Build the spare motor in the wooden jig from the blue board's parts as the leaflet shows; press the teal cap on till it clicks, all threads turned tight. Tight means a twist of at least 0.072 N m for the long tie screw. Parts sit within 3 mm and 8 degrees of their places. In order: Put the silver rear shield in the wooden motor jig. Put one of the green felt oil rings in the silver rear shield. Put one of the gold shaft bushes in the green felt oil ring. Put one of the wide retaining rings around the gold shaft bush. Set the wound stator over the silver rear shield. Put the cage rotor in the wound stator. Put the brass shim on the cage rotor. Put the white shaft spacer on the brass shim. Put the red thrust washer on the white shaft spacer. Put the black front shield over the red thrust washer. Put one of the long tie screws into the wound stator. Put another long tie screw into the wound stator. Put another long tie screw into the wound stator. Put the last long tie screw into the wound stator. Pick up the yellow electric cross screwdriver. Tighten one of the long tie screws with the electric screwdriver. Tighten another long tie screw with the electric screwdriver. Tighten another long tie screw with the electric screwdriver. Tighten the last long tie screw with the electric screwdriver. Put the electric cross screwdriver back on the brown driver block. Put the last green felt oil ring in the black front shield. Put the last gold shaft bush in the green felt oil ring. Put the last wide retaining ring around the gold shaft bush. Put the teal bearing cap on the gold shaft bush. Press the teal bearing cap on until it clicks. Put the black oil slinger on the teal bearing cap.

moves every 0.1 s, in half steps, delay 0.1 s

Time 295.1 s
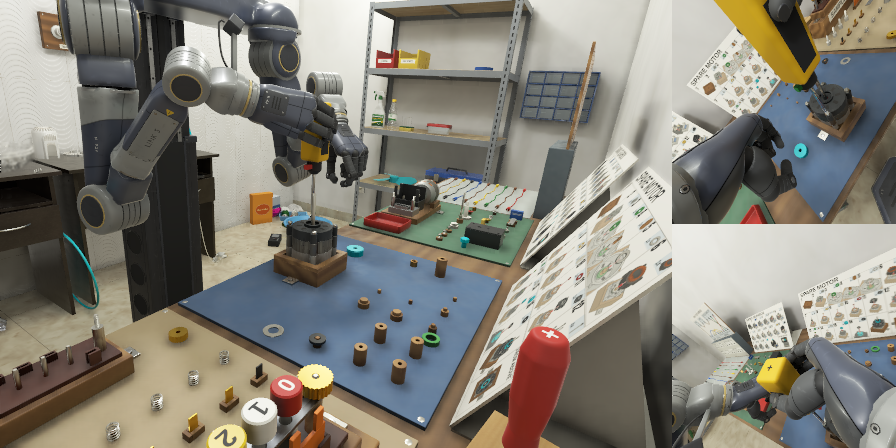C519 R488512433540536584590500457036t515521624i520571625m504572625r488572622l472569609e396555419 L500547457500600500445500584009t517470606i518435608m506457574r490460566l479461559e466551528

hold
hold
R498504501
R498506501
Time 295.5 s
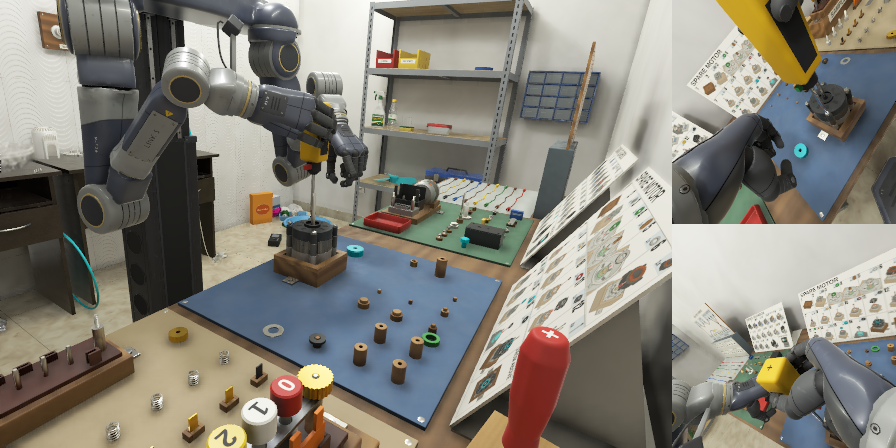C519 R488512433540536584590500457036t515521624i520571625m504572625r488572622l472569609e396555420 L500547457500600500445500584009t517470606i518435608m506457574r490460566l479461559e466551528

R498508501
R500510500r499494498
hold
R499510498
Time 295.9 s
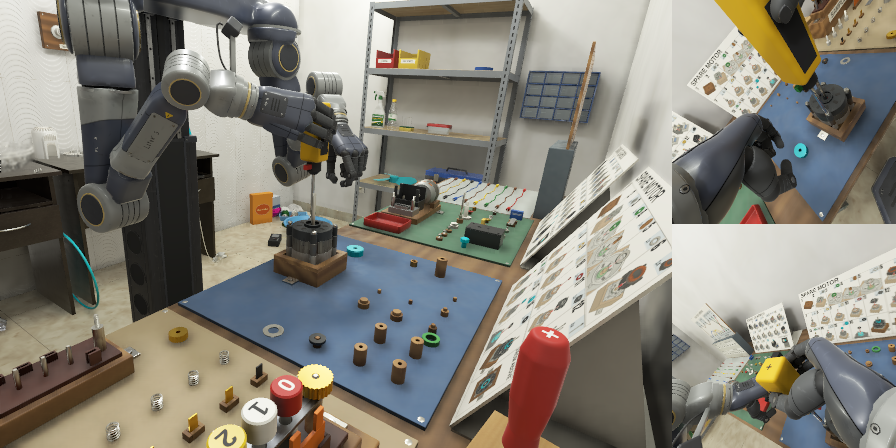C519 R488512433541535584590499457036t516521624i521571625m504572625r488571622l473569609e395554421 L500547457500600500445500584009t517470606i518435608m506457574r490460566l479461559e466551528

hold
hold
hold
hold
